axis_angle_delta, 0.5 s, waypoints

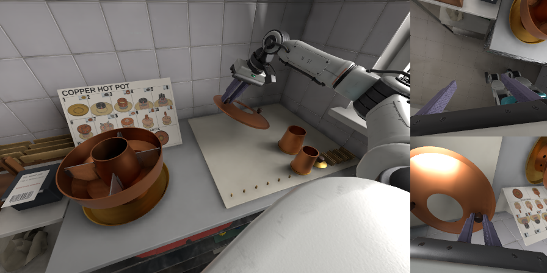R 547 -515 1063, 51 16 -85, 37 85 38, 23. L 332 290 1129, 0 0 -100, 0 -100 0, 128. Base. Head -40 40. Camera 136 -55 1367, 59 -49 -64, -64 -77 0

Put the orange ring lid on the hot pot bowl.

right position: 1.1 19.1 6.2; rotation: -0.49 -0.10 0.87 0.6; gripper: 0.0
left position: 0.0 0.0 0.0; rotation: -0.69 -0.72 -0.04 0.1
base: 0.0 0.0 0.0
